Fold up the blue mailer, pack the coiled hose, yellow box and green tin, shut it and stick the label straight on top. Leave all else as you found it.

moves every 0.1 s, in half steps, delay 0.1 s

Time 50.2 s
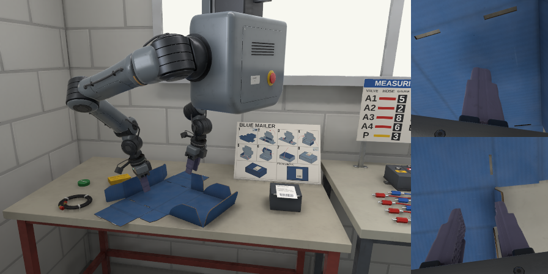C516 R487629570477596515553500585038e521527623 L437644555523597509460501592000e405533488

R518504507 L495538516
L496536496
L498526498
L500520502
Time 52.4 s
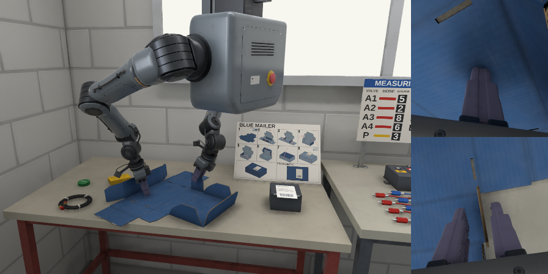C516 R490640572462588527558500582025e524534623 L436652560525596509472499596000e411538496

hold
hold
R502500496500500500496
R502500496500500500496
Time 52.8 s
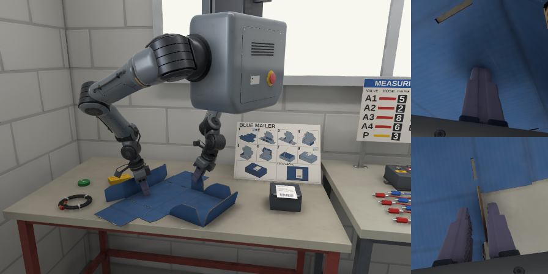C516 R490640572462588527558500582021e524534623 L436652560525596509472499596000e411538496

R502500498500500500496
R502500498500500500496
R502502498500500500496
R502502496500500500496
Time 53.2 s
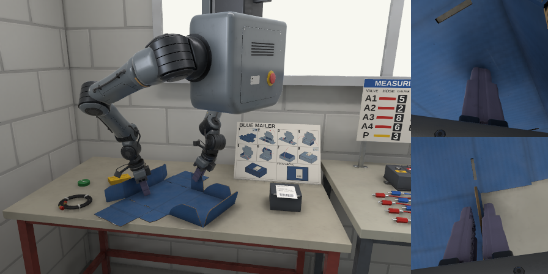C516 R490639572462588527558500582013e524534623 L436652560525596509472499596000e411538496

hold
R502500498500500500497
R502500498
hold
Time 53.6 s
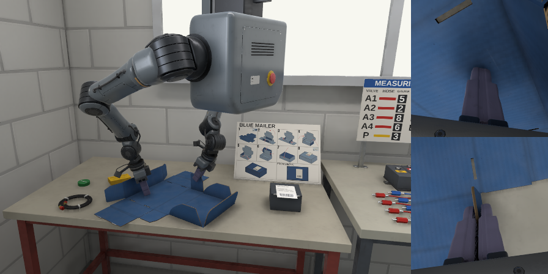C516 R490640572461588528558500582007e524534622 L436652560525596509472499596000e411538496

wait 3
R502500494
hold
R504500496
hold
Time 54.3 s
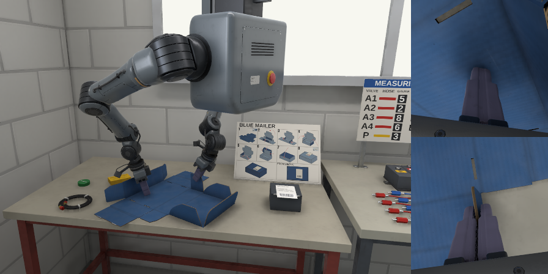C516 R490640572461588528558500582007e524535622 L436652560525596509472499596000e411538496

hold
R496496498489500487500e543512513
R490494503482500475500e563520518
R489492511480500471500e533504510
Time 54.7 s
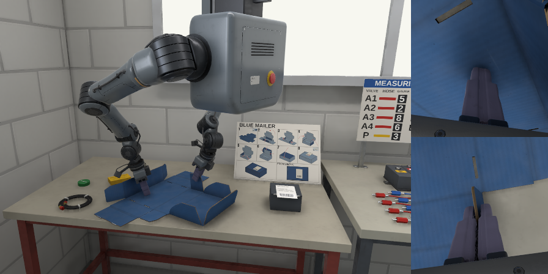C516 R489639572467592523558500582007e528536624 L436652560525596509472498596000e411538496

R485492511480500471500
R483492511480500471500
R481494511480500471500
R479496513480500471500
